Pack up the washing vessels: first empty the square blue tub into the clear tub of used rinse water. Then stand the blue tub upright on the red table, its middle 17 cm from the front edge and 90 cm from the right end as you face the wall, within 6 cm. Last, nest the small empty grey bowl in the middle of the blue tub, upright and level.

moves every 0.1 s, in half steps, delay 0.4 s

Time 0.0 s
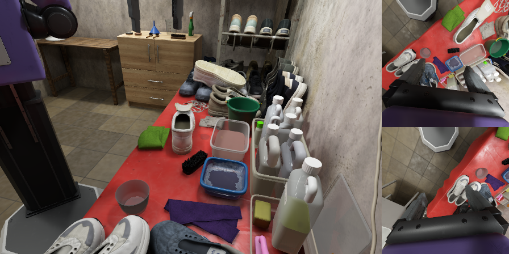C533 R394519328500600500586500552094e310463329 L481521389500600500585500552094e402451414

hold
L502506499
L503518497
L510542493500502500500
R500500500 L516568489499506498490
L525594485500514494500
L530616481502524491491
L533628478503532487500e547522462
L535634478504540484490
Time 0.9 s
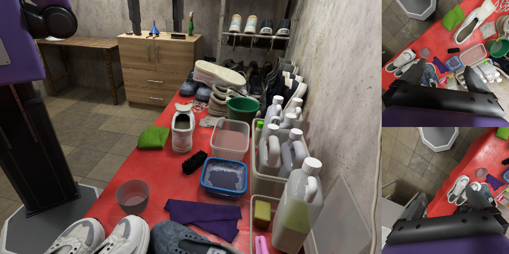C533 R394519328500600500586500552094e310463329 L482525389500600500586500551084e405451412

L535634478503544481500
L535634476503546481490
L535632476503546481500
L537632475503546481491
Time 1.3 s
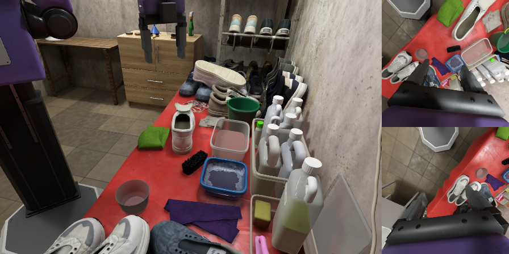C533 R394519328500600500586500552094e310463329 L487543386505600500592495540065e412454407

L539632475503546481500
L542630473501546481492
L546630472501544481500
L550628469501540483500
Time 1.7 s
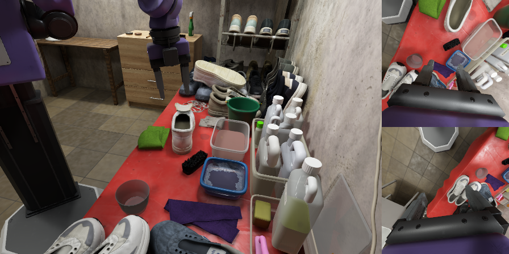C533 R394519328500600500586500552094e310463329 L493565382515599500598485516046e423460402

L553618468502534485500
L555606468501524489500
L551582473500516492500
L542558478499508496497
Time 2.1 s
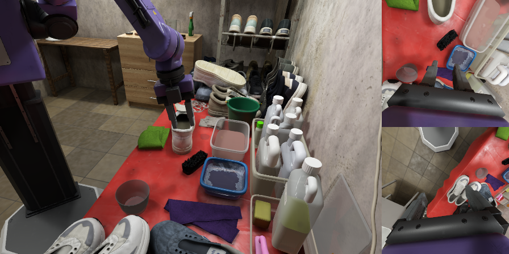C533 R394519328500600500586500552094e310463329 L499586377524597496597476491038e437470398

L527532486499504498497
hold
hold
hold
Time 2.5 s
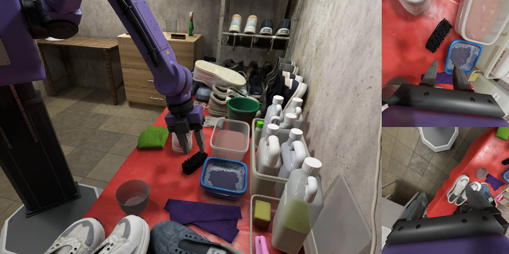C533 R394519328500600500586500552094e310463329 L508603372529596494593471478038e447483394

hold
hold
hold
L504512499
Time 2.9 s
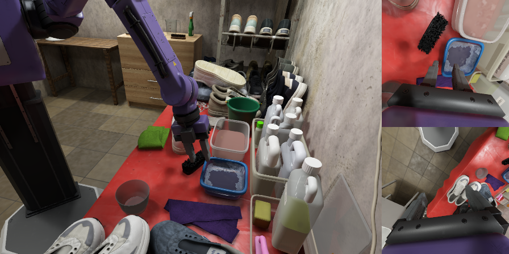C533 R394519328500600500586500552094e310463329 L510605371529596493593470477035e448486394

L508526498
L515550496
L521568494
L521570494
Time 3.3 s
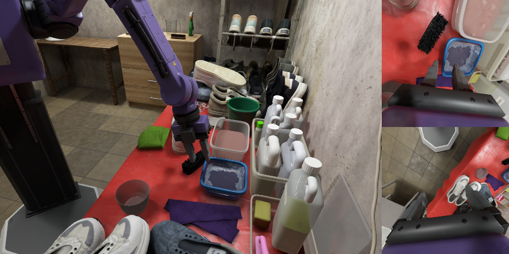C533 R394519328500600500586500552094e310463329 L510605371529595493593470477035e448486394

L519562495
L513546496
L510534497
L506520498
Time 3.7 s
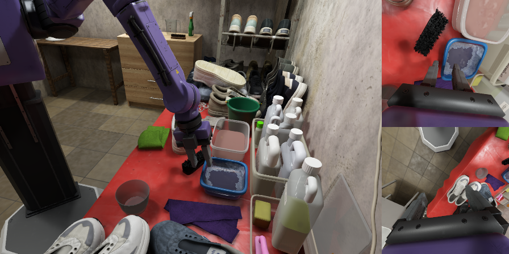C533 R394519328500600500586500552094e310463329 L513613370529596493593471477035e452494392

L502510499
hold
L500500500499500498465
hold
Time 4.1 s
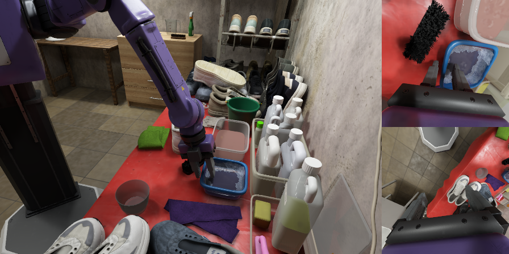C533 R394519328500600500586500552094e310463329 L515621369529596493593470477035e454501391

hold
hold
hold
hold
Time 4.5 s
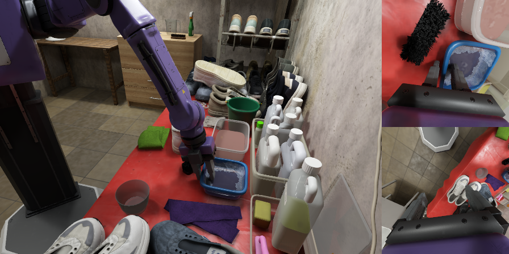C533 R394519328500600500586500552094e310463329 L515622369529595493593470477010e454501391

L497490497e492492494
L495476495e487482491
L489450491
L484428488500500500500
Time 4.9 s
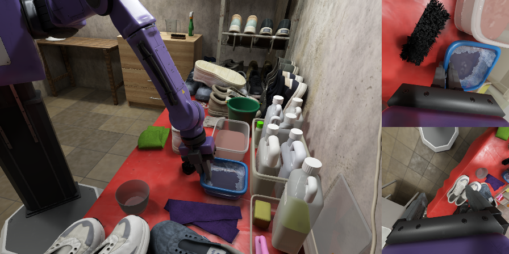C533 R394519328500600500586500552094e310463329 L515622369529595493593470477010e455501391

L482408488
L484398488500496500500
L490402494498486501500
L493416498497476503500
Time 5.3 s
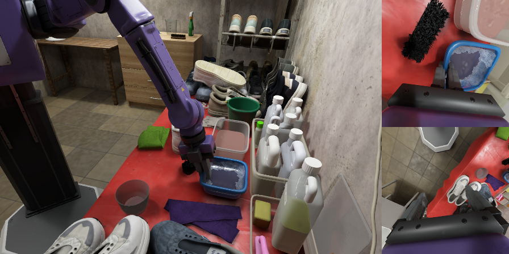C533 R394519328500600500586500552094e310463329 L514618369529595493593470477010e452496391

L500438506495466504500
L504456513495462504500
L508474521495460504500
L508484523495460504500
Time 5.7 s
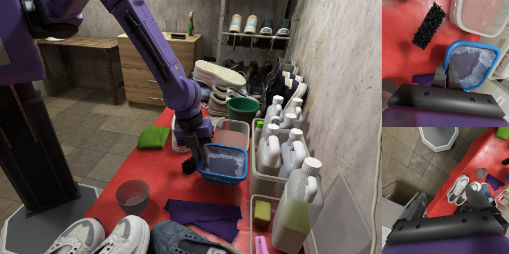C533 R394519328500600500586500552094e310463329 L512603367529596494594470481010e445485391

L511492524495460504500
L511496526495460504500
L515496531495460504500e502512491
L517498539494460502500e505510496
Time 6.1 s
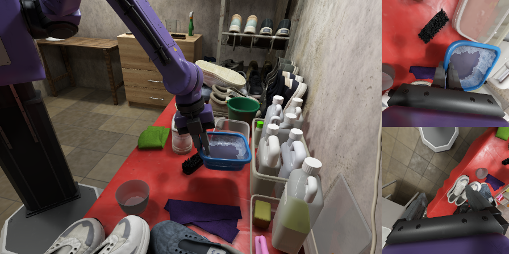C533 R394519328500600500586500552094e310463329 L513596369527596497596473502010e443482390

L520500555496468501500
L521502567498478501500
L518502565500488500500
L512502551
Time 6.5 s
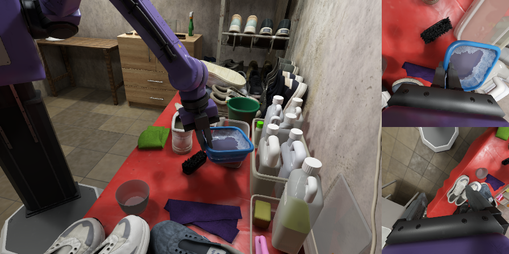C533 R394519328500600500586500552094e310463329 L515595374525597500594476524010e443484389

L506500529
hold
hold
hold
